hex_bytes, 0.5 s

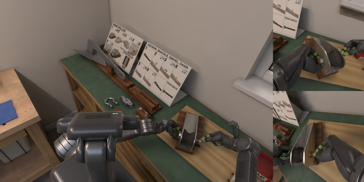R 367 836 523, -80 57 18, 47 42 78, 0, tips 15 39 124, 17 53 125, 6 45 63, -10 42 56, -22 42 51. L 243 856 563, 71 65 -29, -37 -1 -93, 8, tips 15 -31 124, 15 -63 126, 7 -45 63, -10 -43 56, -22 -42 51. Base. Camera 941, 1 69 73, 100 -1 0

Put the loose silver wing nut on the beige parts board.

73385470C7896C778AFFF800800800800800800800800800800800800800800800800800800800800800FFF800800800800800800800800800800800800800800800800800800
